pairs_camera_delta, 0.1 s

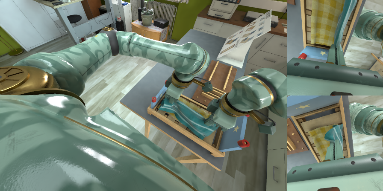R 256 104 400, 0 57 82, -59 66 -46, 2. L 127 20 453, -1 56 83, -59 67 -46, 3. Base. Head 37 56. Camera 544, 0 -56 -83

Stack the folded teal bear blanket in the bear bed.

R: position x=+9 y=-2 z=+17 rotation rx=+0.5 ry=+0.0 rz=+0.0 grip=+1 | L: position x=+8 y=-3 z=+18 rotation rx=+0.2 ry=+0.1 rz=-0.1 grip=+1 | base forward=+0 left=+0 turn_left=+0.0
